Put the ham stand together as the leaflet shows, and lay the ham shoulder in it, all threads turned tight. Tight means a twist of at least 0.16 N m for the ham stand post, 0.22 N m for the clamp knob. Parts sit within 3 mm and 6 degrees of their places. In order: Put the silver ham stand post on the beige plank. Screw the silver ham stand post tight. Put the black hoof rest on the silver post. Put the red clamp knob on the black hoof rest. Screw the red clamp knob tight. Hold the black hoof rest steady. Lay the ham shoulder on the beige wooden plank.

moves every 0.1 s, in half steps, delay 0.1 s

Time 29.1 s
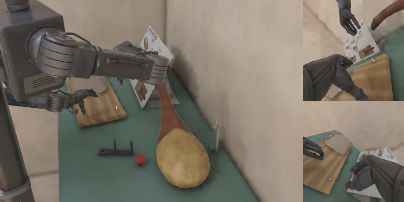C533 R466681576500600500483500598039t512513606i519565609m503566606r488565604l475566594e500625487 L429710570530585543452552430081t513510603i518411604m503410605r490410602l476412586e335658521

R576430448500548500500t500493499i499508497m500508499r501509499l502509498
R578434447500548500500
R582444447498546501500
R586458444498546501500i500501500e529478440
R589476442498548501500e525482438
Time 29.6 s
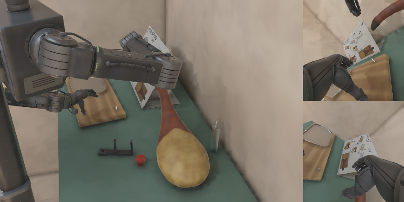C533 R483668565500600501517499598062t512502604i518576605m503577605r490577602l477578590e509620474 L429710570530585543452552430081t513510603i518411604m503410605r490410602l476412586e335658521

R591488438500548500500
R594496436499548498500
R597500436499546498500
R595500437499548498500
R595502437498548501500e509492447
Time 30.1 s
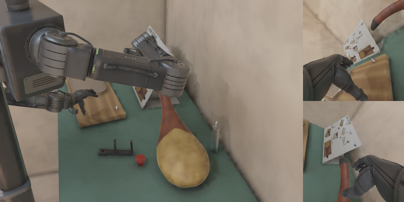C533 R503666552500600501551499586062t512502604i518576605m503577605r490577602l477578590e513618460 L429710570530585543452552430081t513510603i518411604m503410605r490410602l476412586e335658521

R595500437500548500500
R595500437499546498500
R594500436499546498500
R593502437499546498500
R592508440500548500500
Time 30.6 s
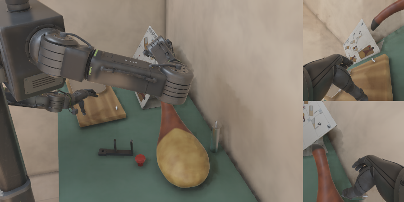C533 R524666538500600500577500563062t512502604i518576605m503577605r490577602l477578590e514617449 L429710570530585543452552430081t513510603i518411604m503410605r490410602l476412586e335658521

R590520441500548500500e500498476
R586536444500548500500
R581550445499548498500
R576562448499546498500
R575566450499546498500
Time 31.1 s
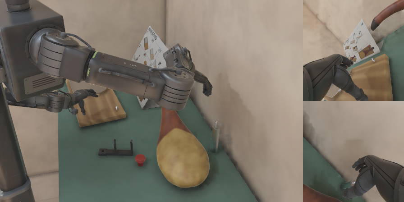C533 R543673526499600501595500532062t512502604i518576605m503577605r490577602l477578590e514618443 L429710570529585543452552430081t513510603i518411604m503410605r490410602l476412586e335658521

R575568450499546498500
R573564451499546498500
R562554459499538498500
R547542469499530498500
R526526482500518497500
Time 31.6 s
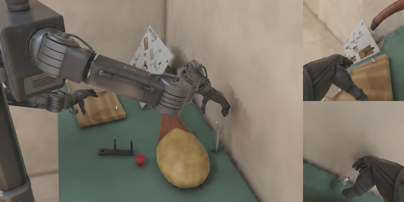C533 R559686516499600500600501500062t512502604i518576605m503577605r490577602l477578590e512623445 L429710570529585543452552430081t513510603i518411604m503410605r490410602l476412586e335658521

hold
hold
R499500498500500500500
hold
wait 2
R498520501t500506500i500495500m500495500r500496500l500493501e499502508
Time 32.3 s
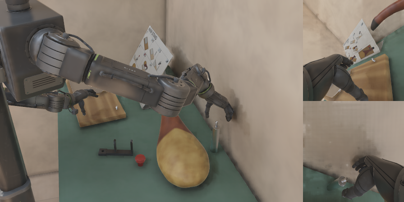C533 R561689514500600500600500494062t512502604i518576605m503577605r490577602l477578590e511625447 L429710570529585543452552430081t513510603i518411604m503410605r490410602l476412586e335658521

R500542503
R500566503t500506500m500495500r500496500
R500574503t500502500i500499500m500499500r500495500
R498564501t501507500i500497500m500498500
R497546500t500502500i500498500m500498500r500499500
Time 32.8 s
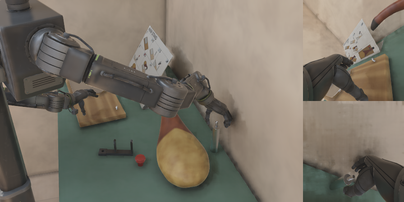C533 R561698515500600500600500494051t512508604i518572605m503572605r490572602l477571591e510628450 L429710570529585543452552430081t513510603i518411604m503410605r490410602l476412586e335658521

R499524498t500506500i500497500r500499500
Rt500498500i500499500m500498500
hold
Rt500497500
hold
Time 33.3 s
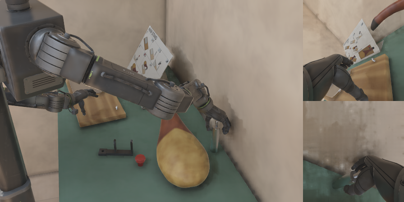C533 R561704515500600500600500494046t513510604i518569605m503569605r490570602l477571591e508631452 L429710570529585543452552430081t513510603i518411604m503410605r490410602l476412586e335658521

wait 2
Rt500505500i500495500m500495500r500495500l500494500
hold
Rt500505500i500495500m500495500r500495500l500494500
Rt500504500i500495500m500495500r500495500l500494500
Rt500504500i500495500m500495500r500495500l500494500
Rt500504500i500495500m500495500r500494500l500495500
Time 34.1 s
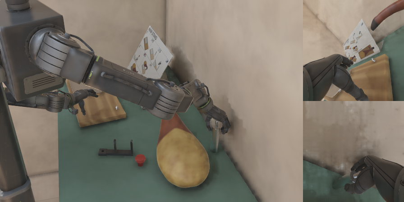C533 R561704515500600500600500494036t513515604i518563605m503563605r490564602l477564591e508631452 L429710570529585543452552430081t513510603i518411604m503410605r490410602l476412586e335658521

Rt500504500i500495500m500495500r500494500l500495500
Rt500504500i500495500m500495500r500494500l500495500
Rt500504500i500495500m500495500r500494500l500495500
Rt500501500i500498500m500499500r500495500l500496500
Rt500509498i500495499m500498499
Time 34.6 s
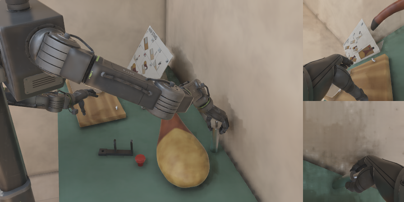C533 R561704515500600500600500494026t513519605i518557606m503557606r490555602l477556592e508631452 L429710570529585543452552430081t513510603i518411604m503410605r490410602l476412586e335658521

Rt501517495i499492497m500497498
Rt502521493i499489496m500495497
Rt502520494m500494498
Rt502520494i500487496m500492498r500498500l500498500
Rt502519495
